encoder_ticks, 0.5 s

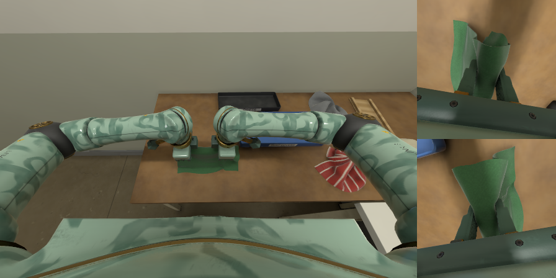R joints 70 25 -87 117 93 -112 36, 380 -51 70, 13 3 -99, -99 -1 -13, 28. L joints 66 30 -83 121 92 -114 34, 378 76 69, 13 -5 -99, 99 0 13, 28. Torso joints 325. Base. Head 0 58. Camera 140 0 546, 53 0 -85, 0 -100 0
2847,2330,1061,3381,3109,773,2460,28,2801,2389,1107,3423,3097,755,2439,28,325,0,0,2048,2049,2708

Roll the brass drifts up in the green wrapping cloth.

2889,2331,1043,3450,3082,729,2549,19,2839,2393,1092,3493,3077,714,2513,18,325,0,0,2048,2050,2707
